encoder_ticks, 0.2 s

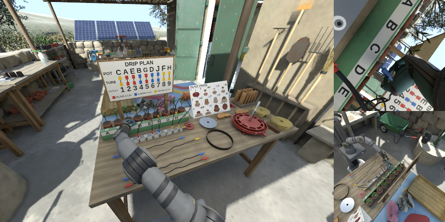R joints -39 56 -24 68 86 -33 -133, 718 128 981, 56 -79 -24, 81 58 0, 1, tips 17 28 90, 16 47 91, 6 37 53. Torso joints 523. Base. Head -20 34. Camera 23 129 1514, 78 -28 -57, -34 -94 0
1607,2690,1770,2817,3021,1672,533,1,17,28,90,16,47,91,6,37,53,523,0,0,2048,1823,2440

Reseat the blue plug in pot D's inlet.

1644,2717,1753,2787,2980,1715,566,1,18,42,83,19,32,81,6,37,53,523,0,0,2048,1823,2440
